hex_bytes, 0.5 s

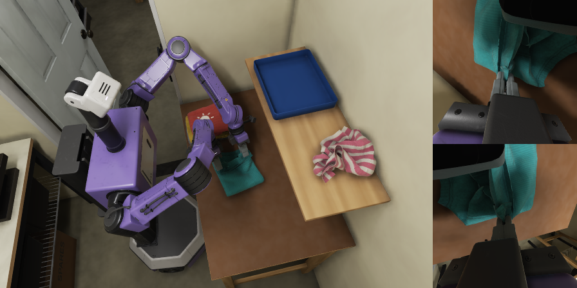R -87 1140 581, 22 90 -37, 41 -43 -80, 4. L 32 1137 644, 23 90 -37, -41 43 80, 7. Base. Camera 1223, -7 85 52, 100 8 0

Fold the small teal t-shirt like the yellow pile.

7FE7EC8047EF80C806FFF7FE81680280C8157FBECE800800800
